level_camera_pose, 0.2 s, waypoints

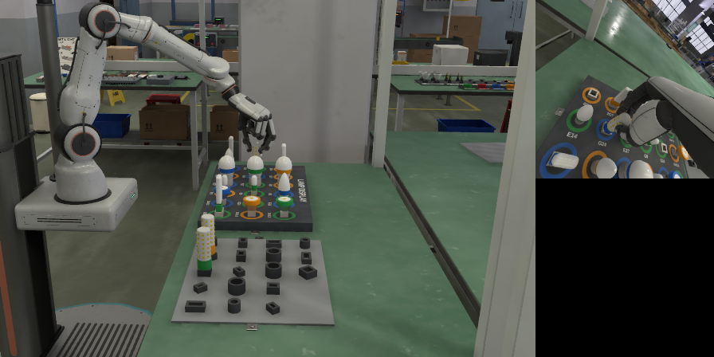R -34 530 1898, 1 100 -2, 98 -1 -19, 21, tips 21 45 176, 35 87 178, 9 88 177, -15 61 80, -31 60 72. Base. Camera 662, 0 32 95, 100 -1 0
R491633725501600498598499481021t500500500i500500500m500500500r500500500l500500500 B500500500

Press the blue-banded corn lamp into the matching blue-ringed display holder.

R491632725501600498598499481006t502518495i498490497m499491497l501499500
